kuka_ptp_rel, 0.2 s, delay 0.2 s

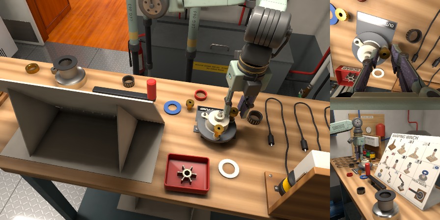R joints -86 103 77 96 76 101 153, 631 304 92, -1 0 -100, -25 97 0, 30. Torso joints 617. Base. Camera 1083 185 587, -63 -10 -77, -18 98 2

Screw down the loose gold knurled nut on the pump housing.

PTP_REL {A1 -0.20, A2 1.31, A3 1.24, A4 -0.29, A5 -1.34, A6 -1.19, A7 -18.77}
